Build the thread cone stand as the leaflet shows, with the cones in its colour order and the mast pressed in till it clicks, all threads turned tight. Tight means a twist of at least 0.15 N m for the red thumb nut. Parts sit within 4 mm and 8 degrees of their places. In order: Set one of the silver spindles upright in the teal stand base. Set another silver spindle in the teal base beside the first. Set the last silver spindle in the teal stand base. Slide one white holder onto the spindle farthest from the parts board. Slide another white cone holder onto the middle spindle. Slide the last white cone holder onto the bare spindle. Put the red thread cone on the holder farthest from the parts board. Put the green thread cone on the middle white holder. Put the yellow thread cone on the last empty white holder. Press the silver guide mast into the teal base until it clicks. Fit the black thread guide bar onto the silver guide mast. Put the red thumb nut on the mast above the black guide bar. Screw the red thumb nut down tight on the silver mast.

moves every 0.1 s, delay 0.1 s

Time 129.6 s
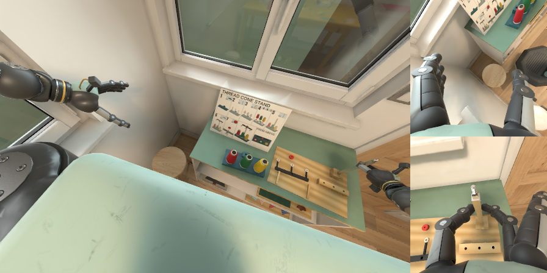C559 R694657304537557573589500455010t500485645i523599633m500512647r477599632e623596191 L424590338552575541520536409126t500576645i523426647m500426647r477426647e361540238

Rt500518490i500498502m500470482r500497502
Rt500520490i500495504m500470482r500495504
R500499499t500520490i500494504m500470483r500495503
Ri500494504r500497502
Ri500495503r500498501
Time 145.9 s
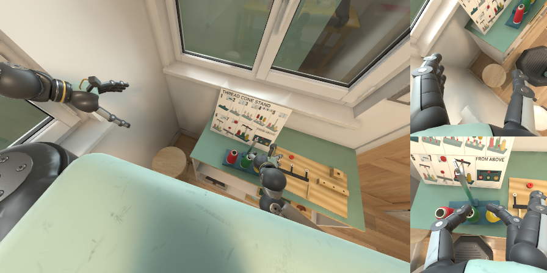C559 R569654315519572567597498475027t500477645i523594636m500522646r477599633e607618211 L425590338553574541520536409126t500576645i523426647m500426647r477426647e362540238

R505498495496494500500i500507495r500503497e504491471
R504498495497493501500t500499500e488501466
R505499494497494501500r500503497e474511468
R507500493496494500500e462518474
R508501493496493500500i500502498
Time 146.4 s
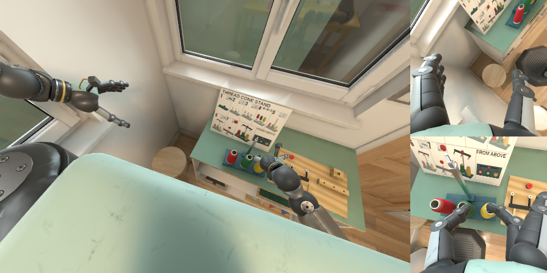C559 R572653312511577563599497487029t500476645i523601631m500522646r477600632e603617194 L425590338552574541520536409126t500576645i523426647m500426647r477426647e362540238

R508502494496492500500
R508502494496492500500
R507502495496492500500
R509502496496489499500e512502524
R511501497495485499500e539490527
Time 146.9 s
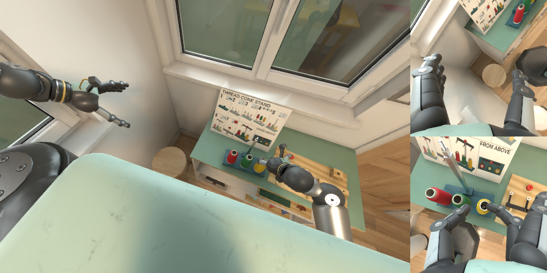C559 R576653310502581559600497500029t500476645i523601631m500522646r477600631e588625195 L425590338553574541520536409126t500576645i523426647m500426647r477426647e362540238

R514501496494482499500e553478524
R514501496494481500500e557470518
R512500496495480500500e552466513
R511499497496480499500e545465510
R510499497497481499500e538466509
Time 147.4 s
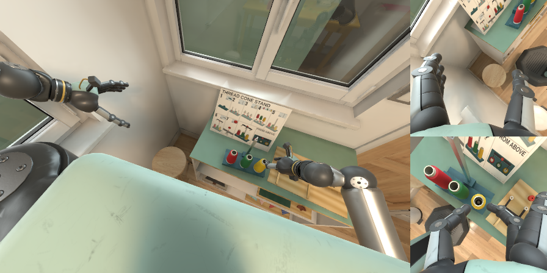C559 R582654308484586548593496537029t500476645i523601631m500522646r477600631e616609206 L425590338552575541520536409126t500576645i523426647m500426647r477426647e361540238

R509499497497481499500e533467509
R509499498498481499500e529468510
R508499498498481499500e522474510
R508499497499481499500e517478511
R507499497499481500500e515478512
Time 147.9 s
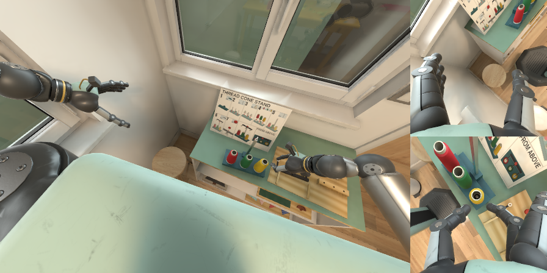C560 R586654307472589537576496565029t500476645i523601631m500522646r477600631e629596210 L425590338552575541520536409126t500576645i523426647m500426647r477426647e361540238

R507500498499481500500e513480514
R507499498499481499500e510484516
R507499498499481499500e508486517
R506499498499481499500e508484517
R506500498499481499500e507484518
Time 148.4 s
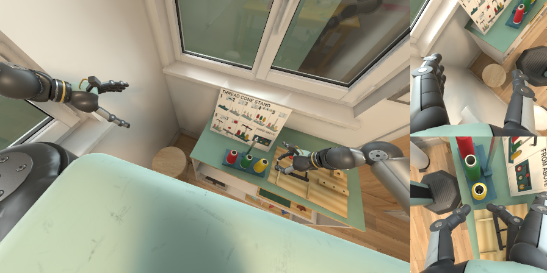C560 R590654306462590524548497588029t500476645i523601631m500522646r477600631e635586218 L425590338552575541520536409126t500576645i523426647m500426647r477426647e361540238

R506500498500481499500e506485519
R506500499500481499500e505486519
R506499498500481499500e504487521
R505499498500481500500e503487521
R505500499500482500500e502486522
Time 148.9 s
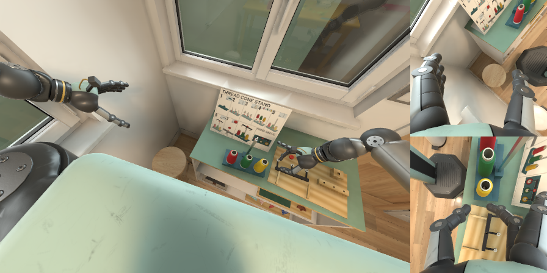C560 R594654305458590509513497599029t500476645i523601631m500522646r477600631e638578228 L424590338552575541520536409126t500576645i523426647m500426647r477426647e361539237

R505501499500481499500e500487523
R505501499500481499500e499488523
R505502499500481499500e499486524
R505502499499482499500e498485523
R506503499499482499500e496487524
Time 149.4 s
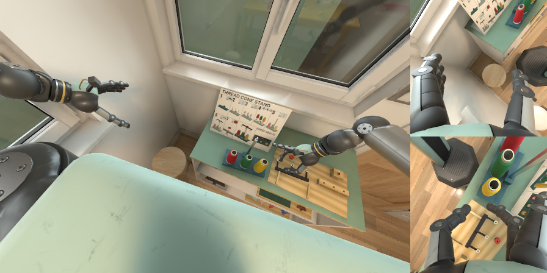C560 R597655304459591493478497597029t500476645i523601631m500522646r477600631e639570240 L424590338552575541520536409126t500576645i523426647m500426647r477426647e361540237

R506503499500481499500e495487526
R506504499500481499500e494486526
R506504499500481499500e493485526
R505505499500481499500e492484525
R505505500500481500500e490484525
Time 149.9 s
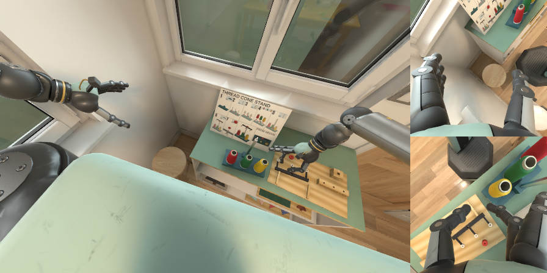C560 R600658304465591479444498583029t500476645i523601631m500522646r477600631e636563253 L424590338552575541520536409126t500576645i523426647m500426647r477426647e361540237

R506505500500482500500e489484525
R506506500500481499500e487483525
R506507499501481499500e488486524
R506507499500481499500e486491521
R507507500500481499500
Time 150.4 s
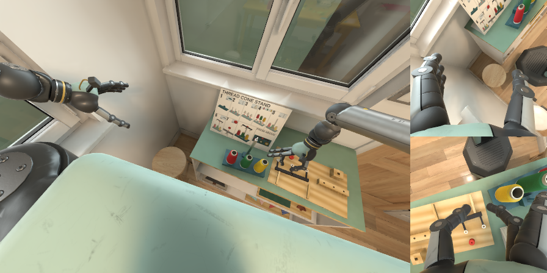C560 R604662304475591468419499558029t500476645i523601631m500522646r477600631e630554266 L424590338552575541520536409126t500576645i523426647m500426647r477426647e361540237

R507508500500481500500
R506508499500482500500
R506508499500482499500
R507508499501481499500
R507509500501481500500
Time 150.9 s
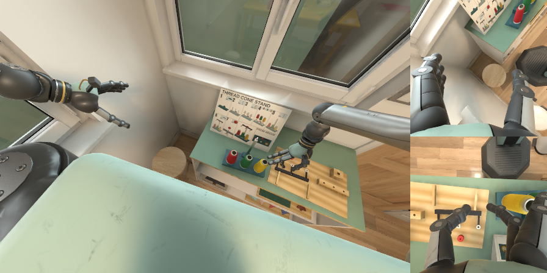C560 R608666304489591461403499526029t500476645i523601631m500522646r477600631e624554274 L424590338552575541520536409126t500576645i523426647m500426647r477426647e361540237

R507510500500481500500
R507510500500481499500
R507510500500482499500r500502498
R507510499500482499500r500503497
R505509498500487499500
